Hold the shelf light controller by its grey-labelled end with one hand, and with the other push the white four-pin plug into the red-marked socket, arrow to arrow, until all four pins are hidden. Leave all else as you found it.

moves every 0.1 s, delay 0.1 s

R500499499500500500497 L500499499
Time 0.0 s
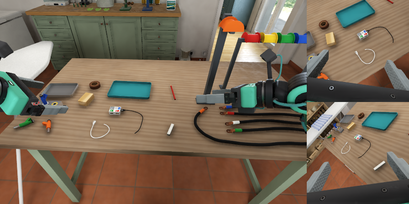C541 R544573347423541548563536569110e643606271 L434573343531566568575526440110e358600272

R496501500 L501501500500501500500
R490504501501502499493 L502503503500503500494
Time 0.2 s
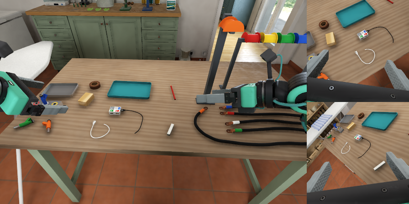C541 R544573348423541548563536569107e642606271 L434573343531566568575526440110e358600272

R479509503501504497500 L504507508499505499500
R467513505501505496492 L505512512498508498495
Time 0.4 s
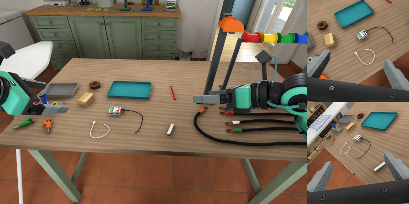C541 R539576349425543551565535567100e639607274 L435575345535567566573525436104e358601272

R460516507501506496500 L506515516497511498500
R458517507502507495492 L507517519497512498494
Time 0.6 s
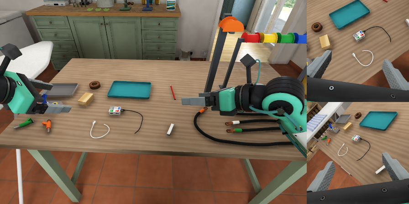C541 R530580350429545554569532565092e633609280 L436578349541568561567522430099e359603272

R458517507502507495500 L508517519497513498500
R457517506501507495492 L508518519497513498495
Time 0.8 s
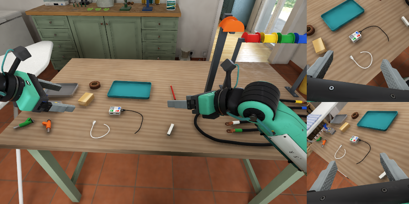C541 R520584352434547559574528561084e625612286 L438582354548569555560519423093e360603273

R457517506501507495500 L508518519497513498500
R458517507502507495492 L508517519497513498494
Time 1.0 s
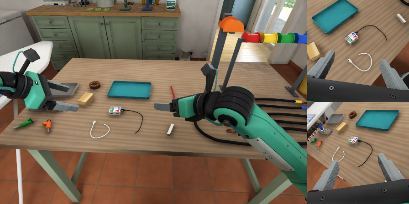C541 R513587353438548561577526558076e620613289 L439586357553569549555517418088e361603274

R458518507502507495500 L509517518498513498500
R458518507501508495492 L509517518498512498495
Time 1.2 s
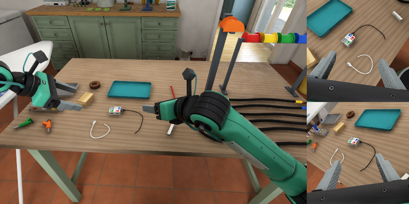C541 R503591355443550565581522554068e611615294 L441590362558570542546514412082e362604277

R458517506501507495500 L508517518497512498500
R458517506502507495492 L508517518497513498495
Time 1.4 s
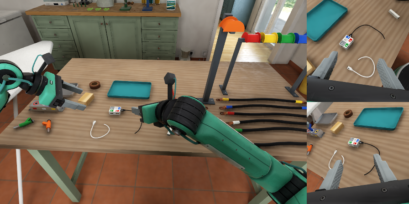C541 R491596357450552570586517549060e595617299 L443595367564569532535511407077e366606283

R458517507502507495500e457496514 L508517518497513498500
R457517506501507495492e469472526 L508517518497513498494
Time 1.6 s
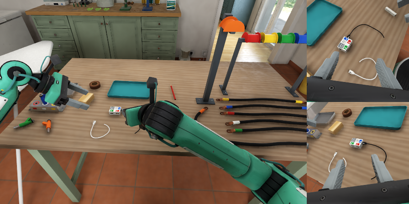C541 R484599359455553572588514545052e590618301 L444598371568569526528509404072e368607285

R457517506501507495500e475450535 L508516517497513498500
R459517507501507495493e470448532 L508516516497512498500
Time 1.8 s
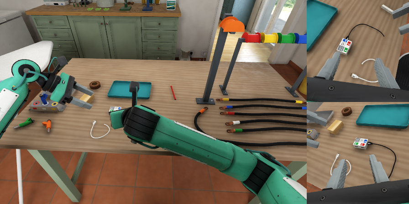C541 R471605361463554576592509539044e579606310 L446603376572568514515505401066e374609293

R460517508501506495500e461459522 L509518517498510499500
R459518508501506496500e455469513 L511521520498508499497
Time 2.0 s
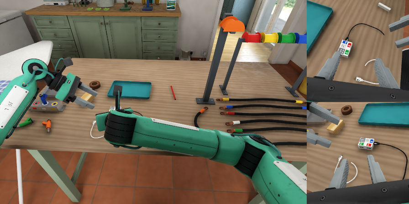C541 R464607362468554578594506535037e575601313 L447606379573567508509503400066e376610295

R460518509501505497500e454470509 L512523521498506499500
R462519511500503497497e456466507 L513522519499505500500
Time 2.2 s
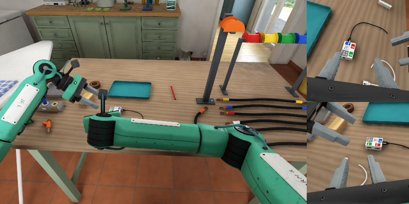C541 R453613365474554580595502530037e560591317 L450612385575567502502501400063e384612302

R469516511500502498500e463469504 L511517515500504500500
R480510507e474476502 L507511509500502500500
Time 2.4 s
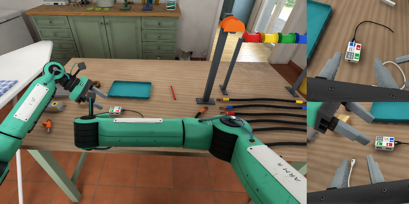C541 R447616367476554581596500528034e555586317 L452616388575566499499500400063e386613304

R490504503e487488500 L504505503
R497500500e495495500
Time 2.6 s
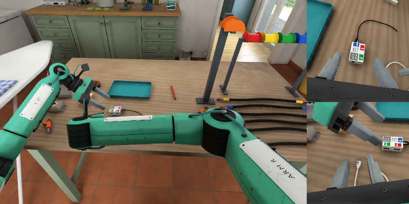C541 R443618369477554581596500528034e549581318 L453618390575566498498500400063e389613306

Re498499500
hold
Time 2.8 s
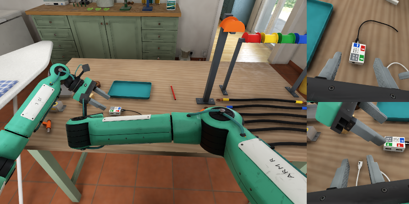C541 R442618369477554581596500528034e548580318 L453618390575566498498500400063e389613307

hold
hold
hold
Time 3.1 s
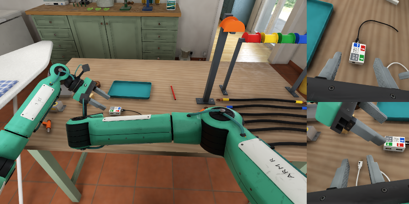C541 R442619369476554581596500528034e548580318 L453618390575566499498500400063e389613306

R502498498 L501497499
hold
hold
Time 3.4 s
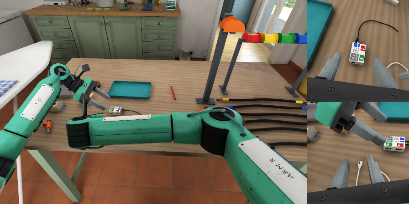C541 R443618369476554580596500528034e549580318 L453618390575566499498500400063e389613307

R500500499500501500497 L501499498500501500495
R500504502 L504503498
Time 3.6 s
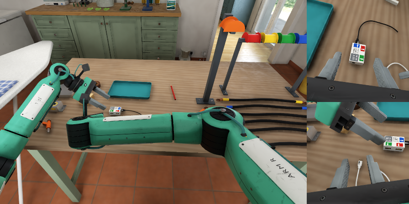C541 R443618369476554580596500528034e548580318 L453618390575566499498500400063e389613307

R499509505500501500493 L507508498500501500493
R498515509500502500500 L509513498
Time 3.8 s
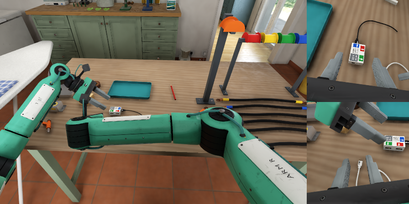C541 R443619369477555581596500527031e548580318 L454619390575566498497500400058e389613307

R497518511500502500497 L509515498500501500500
R497515508 L506514498
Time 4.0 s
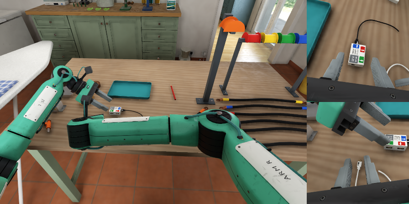C541 R442623372478555581597500526024e546582317 L456622390575566497497500400053e390615306

R499511504501501500500 L503512498500500500497
R500508501 L502509498
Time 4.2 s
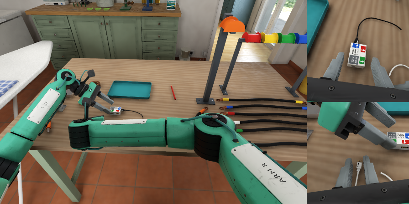C541 R441627374479555581597500525021e544585316 L457626389575566497496500400050e391616305

R501506499 L501508499
R501503499
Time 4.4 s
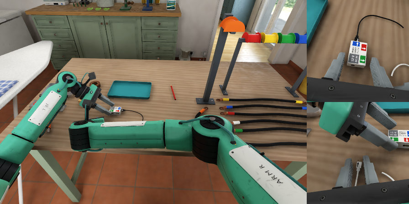C541 R441629374480554582597500524021e543585315 L457628389575566497496500400050e391617305

R501500499500500500497
hold
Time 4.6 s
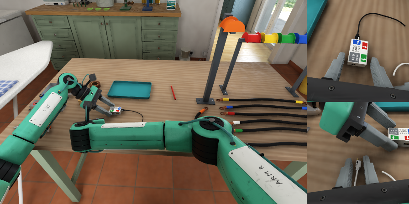C541 R441630374480554582597500524021e543586315 L457629390575566497496499400050e391617305

R501498499500500500496 L501499499501500501492
hold
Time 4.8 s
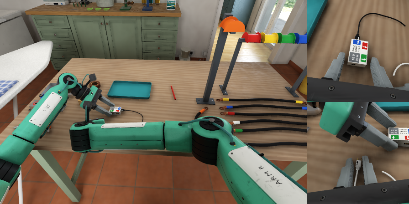C541 R441630374480554581597500524018e543586315 L457629390575566497496500400050e391617305

L501499499500500500500
hold
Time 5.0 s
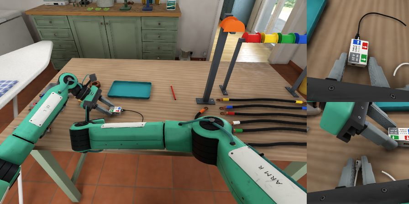C541 R441630374480554581597500524014e543586315 L457629390574567497496500400042e391617305

hold
R500498499500500501486 L500498498500500500460
L501498498500500500460
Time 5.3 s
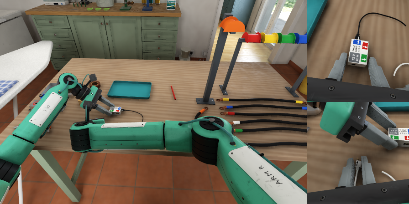C541 R441630374480554581597500524009e543586315 L457629390575567497496500400035e391617305

R501499498 L501499499500500500490
L501499499500500500490
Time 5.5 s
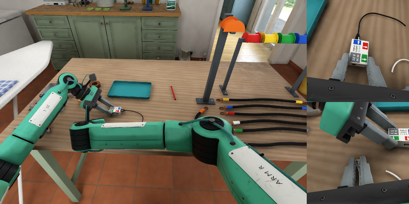C541 R441630374479554581597500524009e544586315 L457629389575567497496500400035e391617305

R501499499 L500498499500500500490
hold
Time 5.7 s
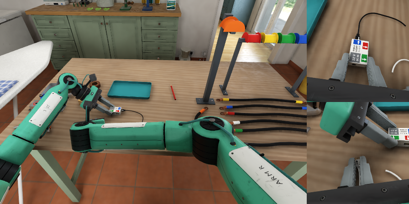C541 R441630374479554581597500524009e544586315 L457629389575566497496500400035e391617305

hold
L501499499
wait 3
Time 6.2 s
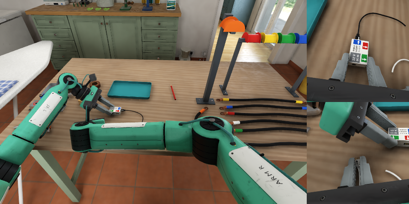C541 R441630374479554581597500524009e544586315 L457629390575566497496500400035e391617305

R501492499
R502484499
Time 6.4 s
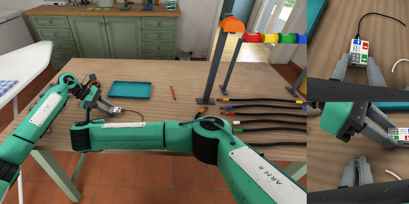C541 R441630374479554581597500524009e544586315 L457629390575566497496500400035e391617305

R511480498500504500500e504479506
R523481497500508500500e509475508
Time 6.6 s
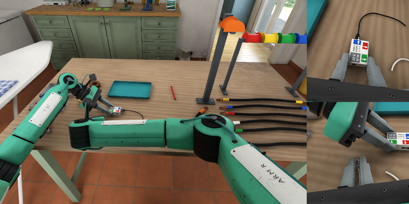C541 R442626374480554581597500523009e544584316 L457629390575566497496500400035e391617305

R535489496501512499500e513487506
R542498496500515499500e513491505
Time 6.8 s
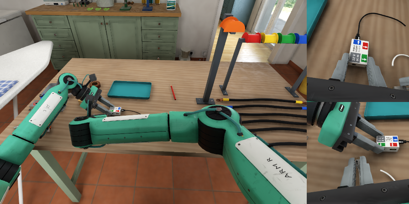C541 R448622374486554583599500516009e546578318 L457629390575566497496500400035e391617305

R538503498500515500500e509489504
R530505501500513500500e504494502
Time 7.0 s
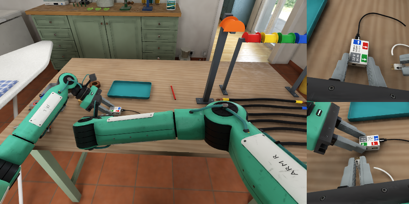C541 R459623373498554584600500502009e551575320 L457629390575566497496500400035e391617305

R519507507e504503500
R511509513500503499500e502506499
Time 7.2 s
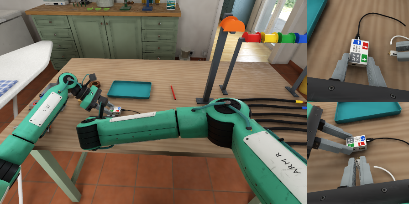C541 R462624374503554584600500497009e551574320 L457629390575566497496500400035e391617305

R506509514
R501507511
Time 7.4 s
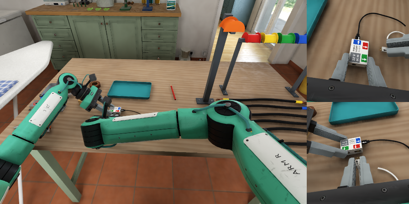C541 R464626377504554584600499495009e552575320 L457629390575566497496500400035e391617305

R501503506
R501500501
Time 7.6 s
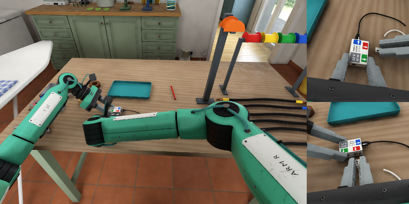C541 R464628380505554584600499495009e552576319 L457629389575566497496500400035e391617305

hold
hold
R501499500
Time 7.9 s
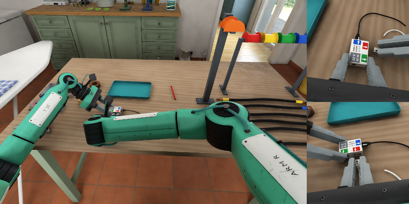C541 R464628380504554584600499495009e552577319 L457629390575566497496500400035e391617305

R501499501
R502499502
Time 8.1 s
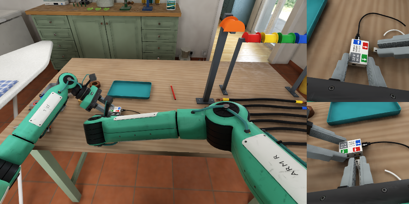C541 R464628380504554584600499495009e552577319 L457629390575566497496500400035e391617305

R501499502
hold
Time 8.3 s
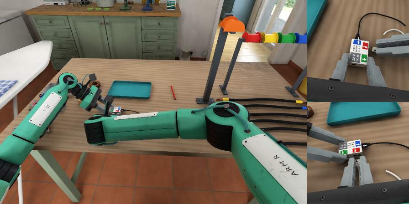C541 R465628381504554584600499495009e552577319 L457629390575566497496500400035e391617305

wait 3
R502499500
R502499501
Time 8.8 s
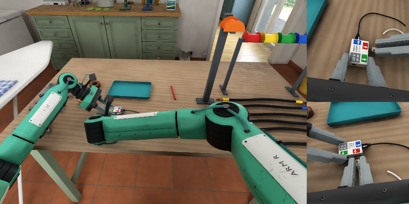C541 R464628381504554584600499495009e552577319 L457629390575566497496500400035e391617305

R501498502
hold
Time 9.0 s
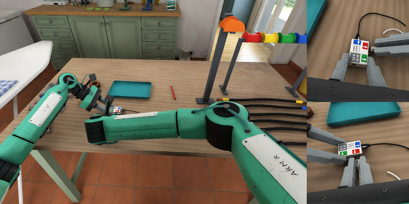C541 R465628382504554584600499495009e552577319 L457629390575566497496500400035e391617305

R501498501
R501499501
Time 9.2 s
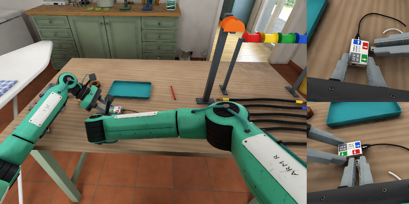C541 R465628382504554584600499495009e552577319 L457629390575566497496500400035e391617305

hold
hold
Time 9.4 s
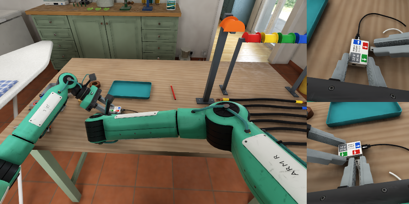C541 R465628382504554584600499495009e552577319 L457629390575566497497500400035e391617305

hold
R501499502
R501498504
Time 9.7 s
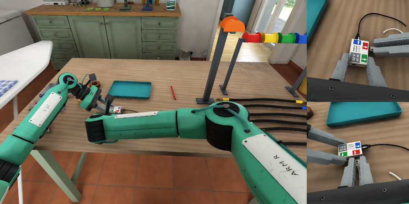C541 R465628383504554584600499495009e552577319 L457629390575566498497500400035e391617305

R501498505
R501499506
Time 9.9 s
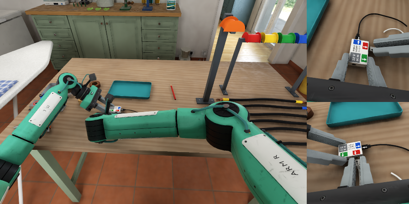C541 R464628383504554584600499496009e551577319 L457629390575566498497500400035e391617305

R502499506
R502498507
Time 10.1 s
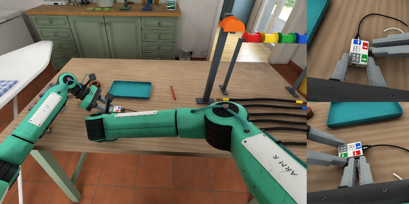C541 R464628384504555584600499496009e551577319 L457629390575567499498501400035e391617305

R502498508
R502499507
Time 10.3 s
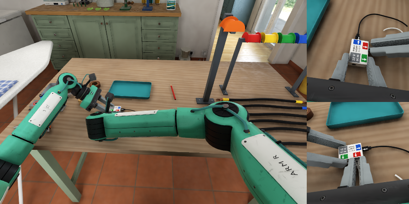C541 R464628385504555584600499496009e551576319 L457629391575567499498501400035e391617305

R501499499500500500500 L501499499500500500500
R501498498501500500500 L501499498
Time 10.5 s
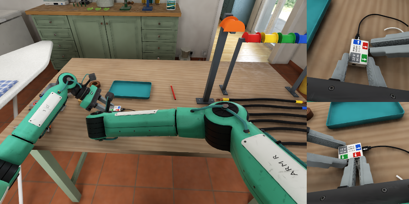C541 R464628385504555583600499496009e551576319 L457629391575567500498501400035e391617305

hold
hold
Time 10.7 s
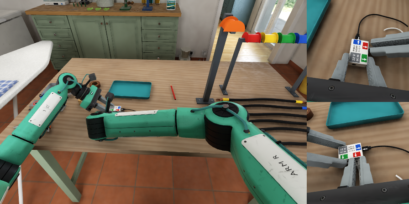C541 R464628385504554584600499496009e551577319 L457629391575566499498501400035e391617305

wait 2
R501499499501500501510
R501499499501500501508
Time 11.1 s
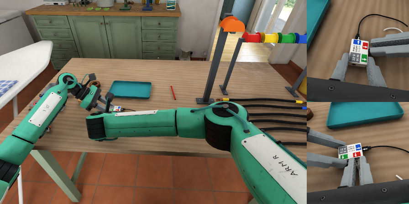C541 R464628385504554584600499496009e551577319 L457629391575566499498501400035e391617305

hold
hold
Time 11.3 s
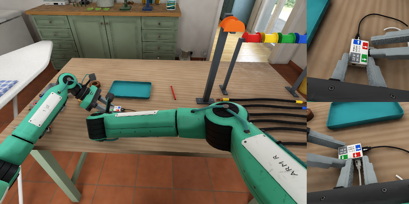C541 R464628385504554584600500496017e551577319 L457629390575567499498501400035e391617305

L501498499500500500517
hold
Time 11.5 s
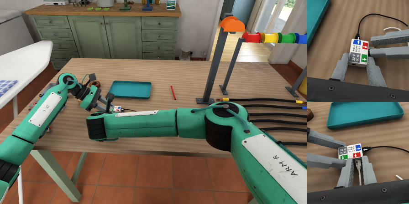C541 R464628385504554584600500496017e551577319 L457629390575567499498501400035e391617305

hold
hold
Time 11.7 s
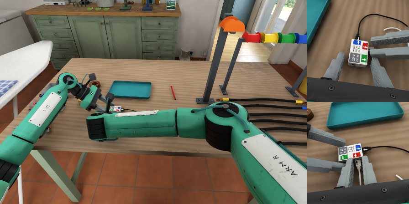C541 R464628385504554584600500496017e551577319 L457629390575566499498500400052e391617305

R501498498
R501495495
R501490491500500500505 L500498499
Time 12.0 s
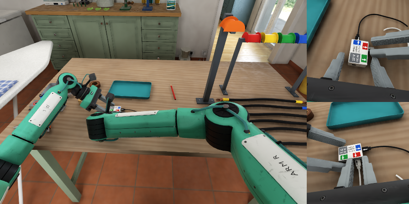C541 R465628384504554584600500496017e552576319 L457629390575566499498500400052e391617305

R501485487 L498492499
R500481483500500500512 L495485499500500500505
